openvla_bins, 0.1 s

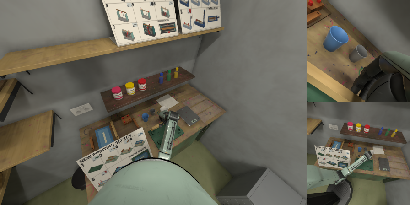R 94 176 941, 15 65 74, -43 -63 65, 15, tips 19 39 149, 30 72 150, 8 73 149, -14 52 68. Base. Head -2 47. Camera 918, 0 -68 -73

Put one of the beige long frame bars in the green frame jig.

133 134 135 128 126 123 0 128 128 128 128 128 128 128 128 128 128 128 128 128 128 128 128 128
